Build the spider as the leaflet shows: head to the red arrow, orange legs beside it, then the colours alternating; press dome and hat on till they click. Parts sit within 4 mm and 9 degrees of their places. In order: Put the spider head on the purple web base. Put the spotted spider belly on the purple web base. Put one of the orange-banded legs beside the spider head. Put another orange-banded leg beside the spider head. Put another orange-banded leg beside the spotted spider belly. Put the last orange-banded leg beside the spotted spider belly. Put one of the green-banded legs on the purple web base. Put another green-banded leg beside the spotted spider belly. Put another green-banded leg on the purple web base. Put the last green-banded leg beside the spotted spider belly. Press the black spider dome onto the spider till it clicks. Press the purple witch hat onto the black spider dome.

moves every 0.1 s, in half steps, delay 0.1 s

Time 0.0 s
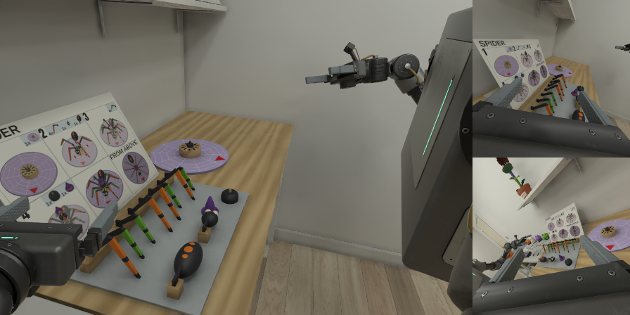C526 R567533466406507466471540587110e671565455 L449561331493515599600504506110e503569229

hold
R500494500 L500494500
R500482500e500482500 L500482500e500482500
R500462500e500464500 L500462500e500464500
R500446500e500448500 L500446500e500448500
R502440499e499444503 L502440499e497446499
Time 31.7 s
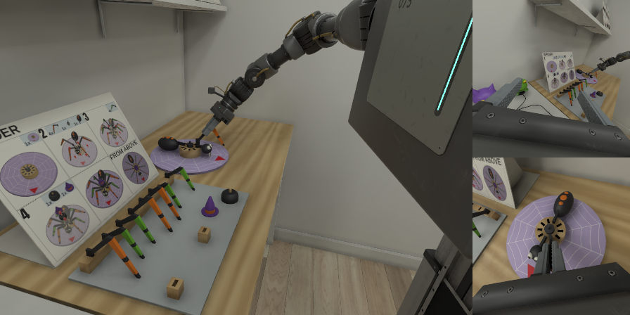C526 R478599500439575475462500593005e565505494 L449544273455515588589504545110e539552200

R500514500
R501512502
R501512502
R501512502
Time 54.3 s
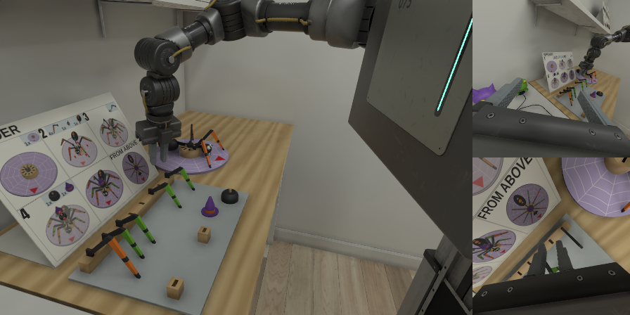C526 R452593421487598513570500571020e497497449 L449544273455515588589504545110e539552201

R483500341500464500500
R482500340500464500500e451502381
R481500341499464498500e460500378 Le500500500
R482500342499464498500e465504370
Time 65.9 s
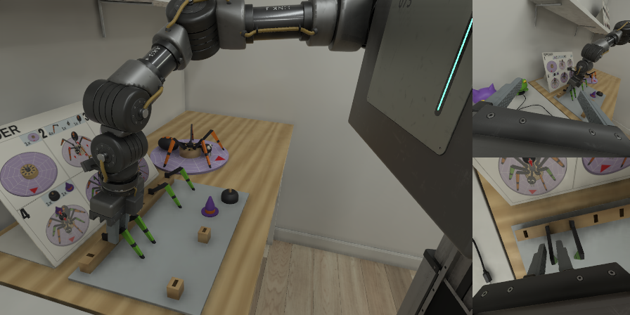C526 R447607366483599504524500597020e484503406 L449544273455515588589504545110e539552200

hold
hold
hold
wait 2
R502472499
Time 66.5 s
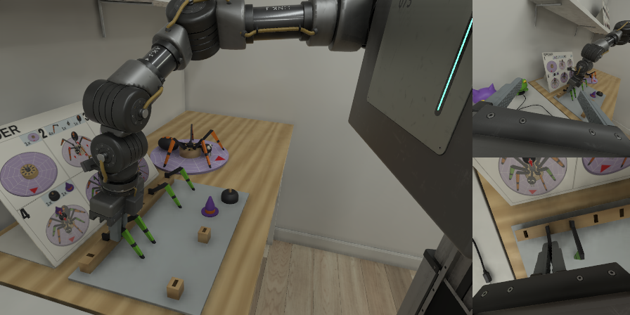C526 R447607366483599504524500597005e484503406 L449544273455515588589504545110e539552200

R501440502
R502398512500498500500
R506382531500492500500e506404547
R512392569500484500500
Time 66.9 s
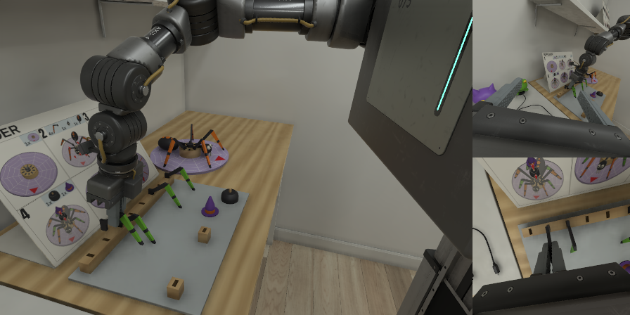C526 R447591368483598503522501597005e484491411 L449544273455515588589504545110e539552200

R518422605502474499500
R523458637501466497500
R526484651499462498500
R528498659499460498500
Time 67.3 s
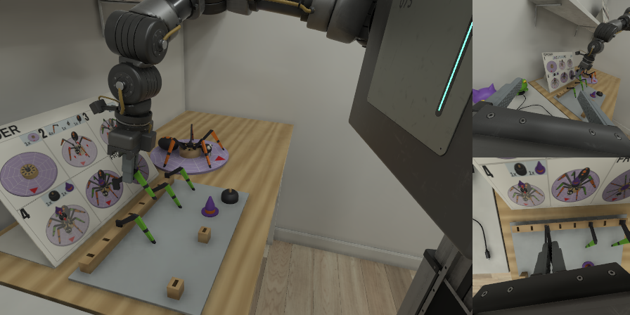C526 R451581390483598501503500600005e491481435 L449544273455515588589504545110e539552200

R529500656500462500500e573506645
R529500656500462500500
R529500656500460500500e588524627
R527500657500460500500e591520612
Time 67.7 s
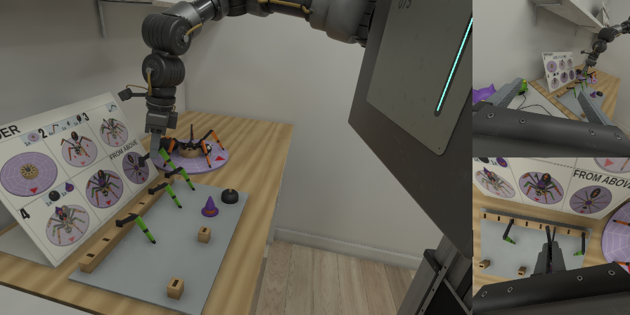C526 R457581419483598496477500597005e506482461 L449544273455515588589504545110e539552200

R528502659500460500500
R527502657500460500500
R528500654502460499500e583518568
R528498654502460499500e572516553
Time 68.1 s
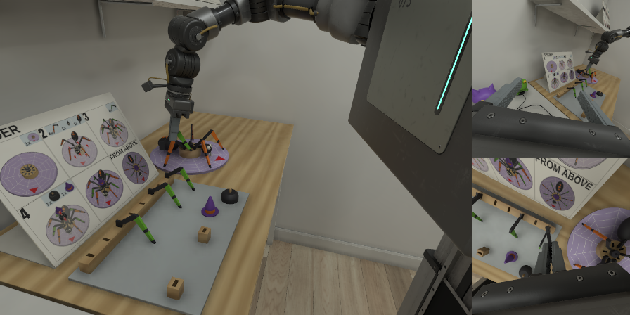C526 R462581449485598491453501588005e523485477 L449544273455515588589504545110e539552200

R530500658502460499500e564522544
R527500657500460500500e551516533
R528502659501460502500e535520521
R528514654501460502500e514520508
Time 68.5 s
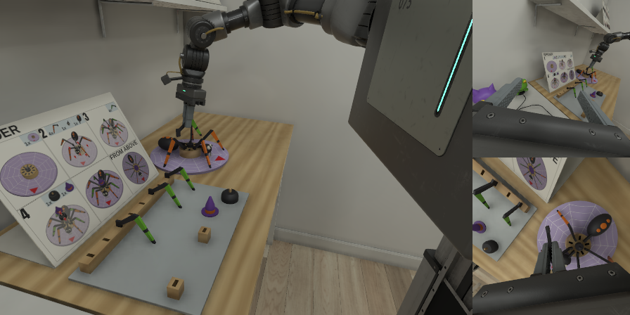C526 R468581479488598488432501573005e534489484 L449544273455515588589504545110e539552200

R528532650502462499500 Le500500500
R523562630502466499500
R515584604503472501500
R513594567503482501500
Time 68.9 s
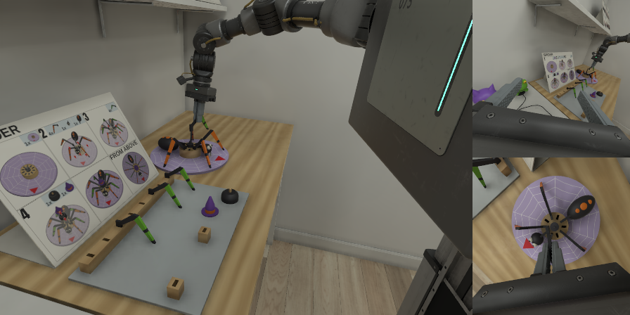C526 R473591504491598485418501557005e528496481 L449544273455515588589504545110e539552200

R505576534
R500544509501496502500
hold
hold
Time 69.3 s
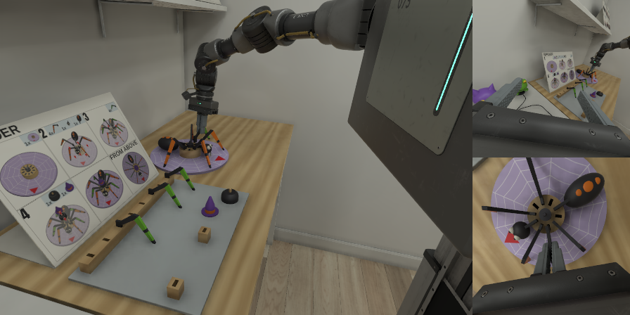C526 R474601508491598485415500553005e524504478 L449544273455515588589504545110e539552200

hold
hold
R500504500
R500506500
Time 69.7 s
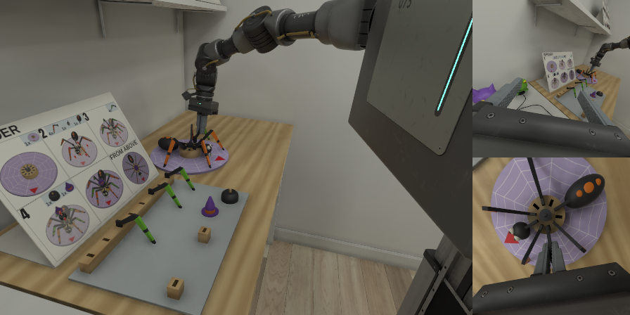C526 R474601508491598485415500553005e524504478 L449544273455515588589504545110e539552200

R500510500
R499512498
R499512498
R500512500
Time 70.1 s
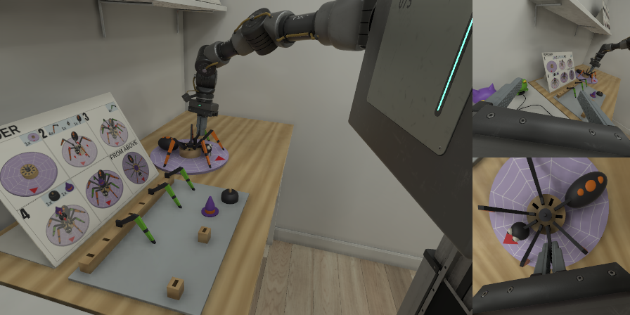C526 R473603508491598485415500553005e524506477 L449544273455515588589504545110e539552200

R500512500
R502514499
R500514500
R500514500
